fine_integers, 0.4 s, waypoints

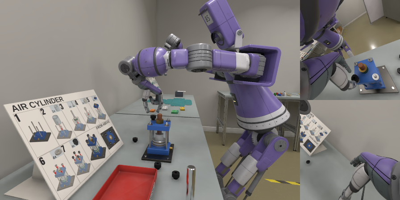R 496 -81 338, 0 0 -100, 100 0 0, 96, tips 15 -12 123, 21 106 124, 4 106 125, -13 107 122. L 510 245 182, 0 -2 -100, 98 19 0, 17, tips 16 -25 124, 15 -69 125, 6 -43 74, -10 -40 66. Base. Camera 505 1025 350, 2 -99 -16, -100 -2 0
49583,-8081,33847,22204,22218,8,9600,1493,-1202,12307,2112,10564,12424,394,10633,12532,-1255,10668,12163,50951,24483,18249,19879,24191,-171,1672,1563,-2460,12445,1530,-6927,12535,609,-4337,7398,-983,-4024,6608,0,0,0

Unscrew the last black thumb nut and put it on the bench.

49566,-8072,33840,22208,22208,11,9600,1492,-1200,12307,2112,10562,12425,393,10631,12533,-1256,10666,12164,50862,24595,15863,21100,23295,-8,1615,1575,-2480,12447,1518,-6826,12527,595,-4373,7371,-985,-4023,6618,26,-33,2
